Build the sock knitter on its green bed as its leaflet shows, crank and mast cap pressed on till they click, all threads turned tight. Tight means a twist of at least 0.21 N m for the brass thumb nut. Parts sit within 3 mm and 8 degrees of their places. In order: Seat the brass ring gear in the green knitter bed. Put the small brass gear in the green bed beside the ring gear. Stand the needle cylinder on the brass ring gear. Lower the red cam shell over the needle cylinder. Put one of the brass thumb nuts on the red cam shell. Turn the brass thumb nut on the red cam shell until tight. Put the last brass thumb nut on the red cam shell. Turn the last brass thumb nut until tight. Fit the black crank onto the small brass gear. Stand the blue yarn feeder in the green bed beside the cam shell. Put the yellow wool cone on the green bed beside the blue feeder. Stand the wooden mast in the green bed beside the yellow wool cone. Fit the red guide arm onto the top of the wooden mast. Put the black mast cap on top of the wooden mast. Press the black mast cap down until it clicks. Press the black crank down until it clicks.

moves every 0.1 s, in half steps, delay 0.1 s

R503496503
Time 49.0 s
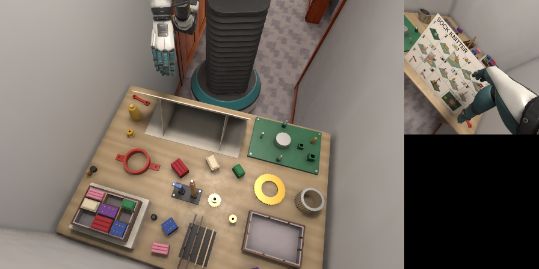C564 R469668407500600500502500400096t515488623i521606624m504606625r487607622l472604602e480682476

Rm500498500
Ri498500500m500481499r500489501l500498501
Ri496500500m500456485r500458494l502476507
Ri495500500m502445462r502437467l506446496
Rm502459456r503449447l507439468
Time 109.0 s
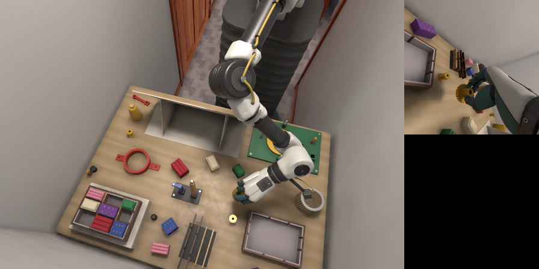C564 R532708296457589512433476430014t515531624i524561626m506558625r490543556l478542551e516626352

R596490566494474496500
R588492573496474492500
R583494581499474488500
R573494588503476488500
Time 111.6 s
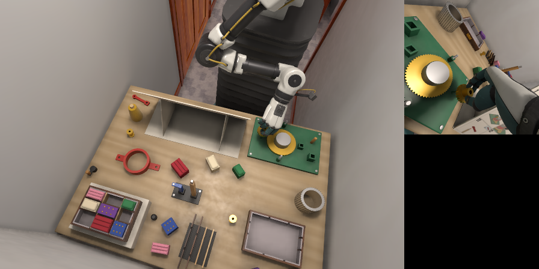C564 R559715361471596505480499402014t515531624i524561626m506558625r490543556l478542551e505663415

R502498500498500496500
R502500498496500492500
R502504498496500492500
R502510500
R502512500
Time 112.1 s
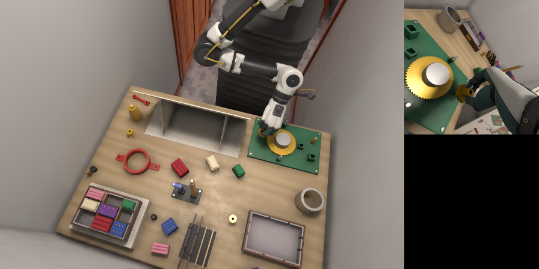C564 R559716360475597504480499402014t515531624i524561626m506558625r490543556l478542551e503661415

R504510500
hold
Rt504524491i498484494m500491496
R502496502
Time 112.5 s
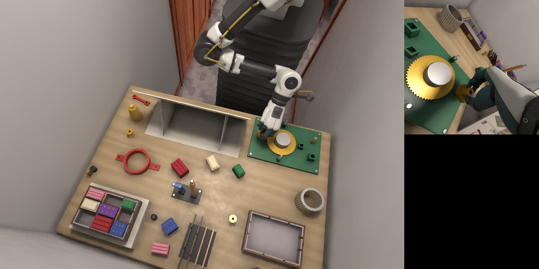C564 R559718360475597504480499402014t514531624i524561626m506558625r490543556l478542551e503662415

hold
R502500502
R504512502
R504524500
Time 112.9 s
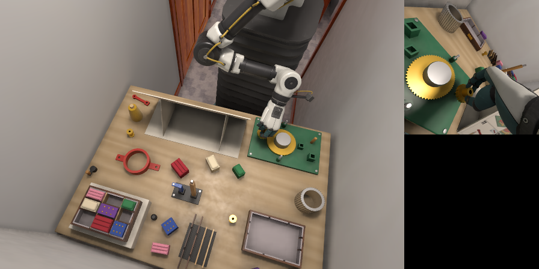C564 R559719360476597504480499402014t515531624i525561625m506558625r490543556l478542551e504662416

R502532500
R502534502
R502528502
R502520502
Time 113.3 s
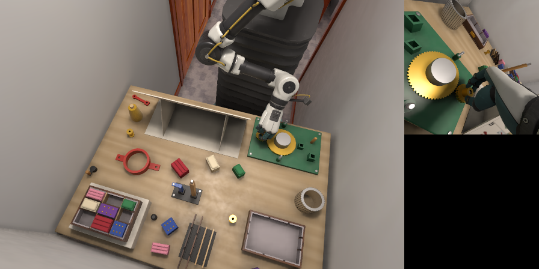C564 R559726360475597504480499402014t515531624i525561625m506558625r490543556l478542551e506664419

R504508500
hold
hold
R502500502t503518494i497488496m500493497
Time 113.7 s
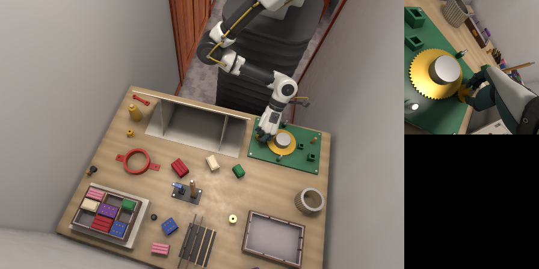C564 R559728360476597503480498402014t515530624i525561625m506558625r490543556l478542551e506664419

Rt501506498i499496499m500498499
Rt500499500i500501500m500501500
Rt500497500i500503500m500503500
Rt500496500i500505500m500505500
R502498500t501490500i500512500m500514500r500498504l500498504
Rt501493500i499509500m500511500r500499504l500499503
